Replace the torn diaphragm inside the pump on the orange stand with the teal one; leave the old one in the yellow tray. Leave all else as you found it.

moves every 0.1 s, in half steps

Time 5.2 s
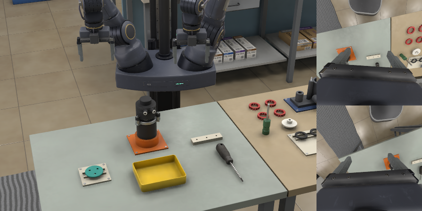C531 R439714708500600500600500501110e422647784 L530716701500600500600500501110e571645767

R501498502 L501498502
B501497501
B504489505
L499500503 B508479511
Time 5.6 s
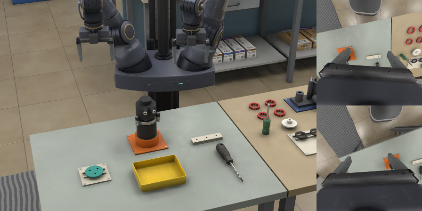C531 R438714706500600500600500502110e420647783 L529716701500600500600500502110e569645767

B512468517
B515459521
B518451525
B521445528
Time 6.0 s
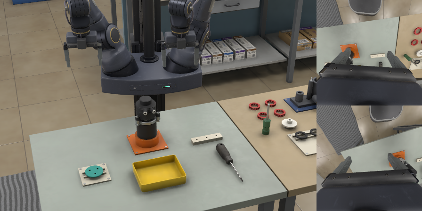C531 R426714694500600500600500509110e405647771 L517716695500600500600500509110e555645764

B523441530
B524438532
B524438532
B524438532
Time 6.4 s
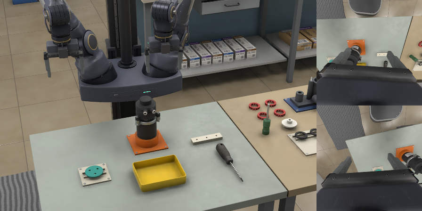C531 R413714678500600500599500517110e384647751 L504716687500600500599500517110e533645758

B522442530
B520448527
B517455523
B515461520
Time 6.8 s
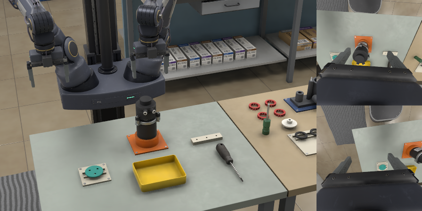C531 R400714660500600500597500526110e366647731 L490716677500600500597500526110e515645751

B511471515
B507481510
hold
hold
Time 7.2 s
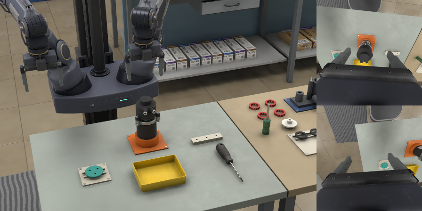C531 R397714655500600500596500528110e360647724 L486716673500600500596500528110e508645748

hold
hold
hold
hold
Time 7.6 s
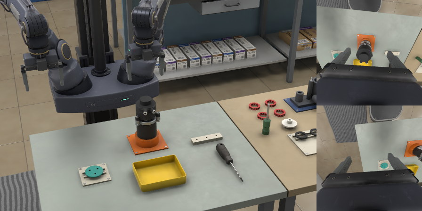C531 R397714655500600500596500528110e360647724 L486716674500600500596500528110e508645748

hold
hold
B504500500
B515500501
B531500501
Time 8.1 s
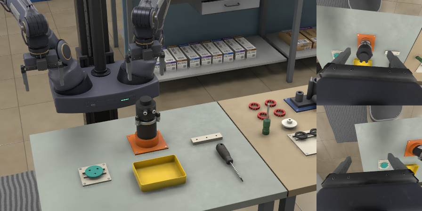C531 R398714654500600500596500528110e361647721 L487716672500600500596500528110e509645746

B542500502
B544500502
B538500502
B523500501
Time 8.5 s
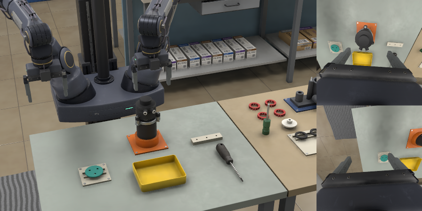C531 R404715634500600501596500529110e366647704 L493717654500600501596500529110e514645729

hold
hold
hold
hold
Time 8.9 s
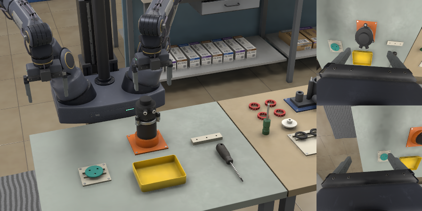C531 R404714635500600500596500529110e367647703 L493716654500600500596500529110e514645728

hold
hold
hold
hold
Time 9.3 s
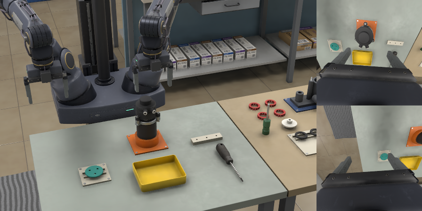C531 R404714634500600500596500529110e367647702 L494716653500600500596500529110e514645728

hold
hold
R520492499502500495460 L518502496500500500460
R542484495505498487460 L537506489503500501460
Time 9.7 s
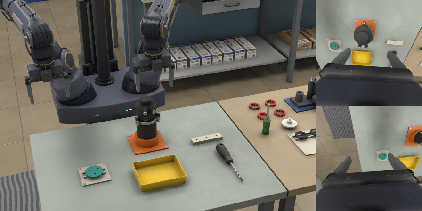C531 R406714634502600501596498529110e367647701 L495716652500600500596500529110e515645727

R566476490507496479460 L558512478504500503460
R587472486509496473500 L574516470505500502500
R599466485512496470460 L586520467504498500462
R603464483513496467473 L590524465504498500500
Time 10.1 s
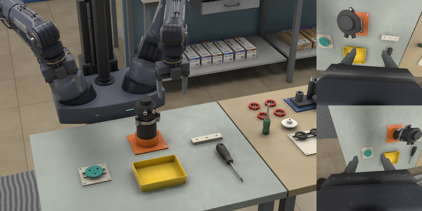C531 R426707630523597509592475531060e367651690 L512720645499600504596500529070e517648721

R604462485510498466500 L586532467505500502500
R606460484510496466500 L584540468505500502500
R606460484512496465500 L581548469505500502500
R606460484512496465500e527536433 L577556471505500502500
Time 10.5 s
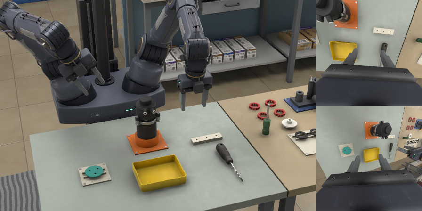C531 R449699625546587518582451530055e372656677 L530730638497600509596500529068e522655710

R598462486509498469500e528536439 L575562472504500500500
R584468485508498471500 L574564473504500500500
R564474491506498477500 L572564474505498502500
R544482494504498485500 L572564474505498502500
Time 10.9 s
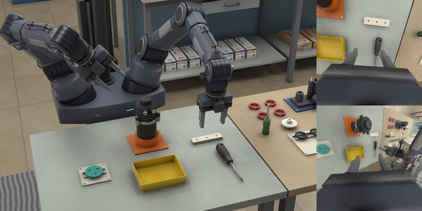C531 R465693622561576524571435528055e378663666 L546744631495599514595500530068e528667699

R521490498501500493500 L569562473504500500500
L562558476503500501500
L545552482503500501500
L529544490
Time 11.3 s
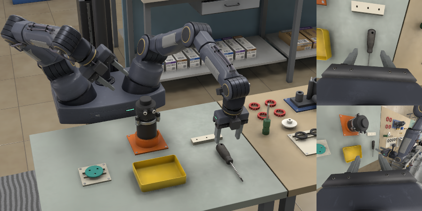C531 R467692622562575524569433527055e379664665 L558756626494598517595500530068e533682689

L512538497
L503532501
L499518503
hold
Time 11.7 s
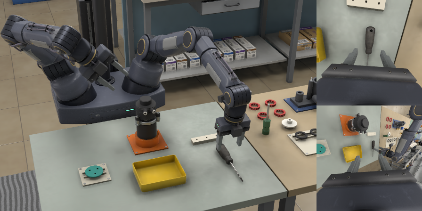C531 R467692622562575524569434528055e379664665 L559762626495598517595500530068e535686688

R499498503
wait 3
R497498504
L497496504
hold
hold
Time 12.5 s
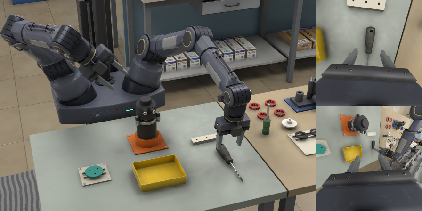C531 R467692622562575524569434528055e379664665 L559762626495599516595500530068e534685688

hold
L498516505500500500484
L497532508
L495544509
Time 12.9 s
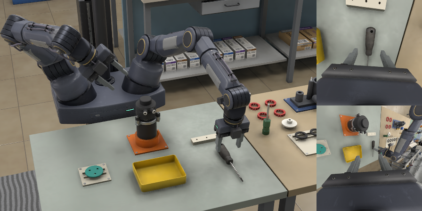C531 R467692622562575524569434528055e379664665 L559765627495598517595500530068e535686688

L495546509
L498544510
L498538510
L497526508
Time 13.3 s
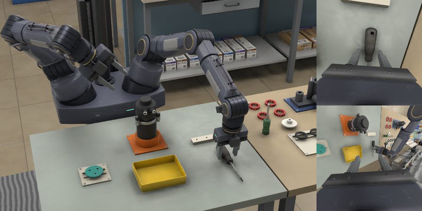C531 R467692622562575524569434528055e379664665 L558775628495598517595500530052e536688687

L498516505
L499506503
hold
L498498501500500500466
hold
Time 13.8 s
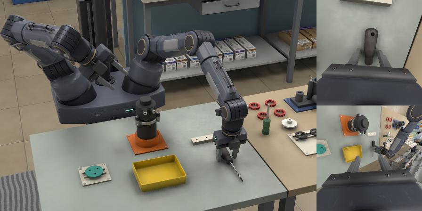C531 R467692622562575524569434528055e379664665 L558778629495598517595500530052e536689687

hold
hold
hold
hold
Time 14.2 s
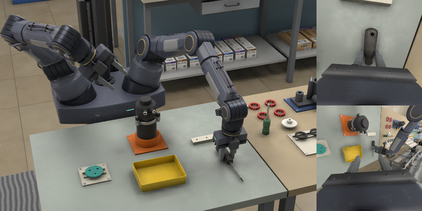C531 R467692622562575524569434528055e379664665 L558777629495598517595500530031e536689687

L499498503
hold
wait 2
L499480503
L496462502500498500500
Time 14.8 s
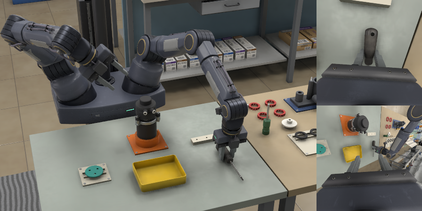C531 R467692622562575524569434528055e379664665 L558775629495598517595500530031e536688687

L492452502499492503500
L485454501498484505500
L476450501496476511500
L469448500495468513500
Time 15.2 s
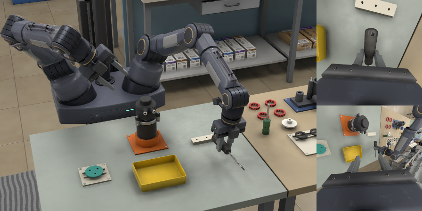C531 R467692622562575524569434528055e379664665 L554765628487598514590506543031e536683690

L467446501495466513500
L464444500495466513500
L462444501496466515500
L459448502499466516500
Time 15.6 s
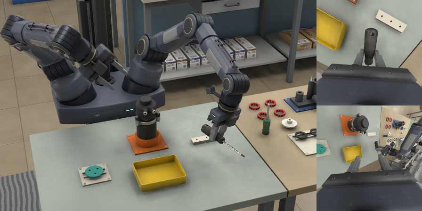C531 R467692622562575524569434528055e379664665 L547753628474596506574516565031e536676695

L453450503502466517500
L445450502504468518500
L439452503505470520500
L436454505507470519500
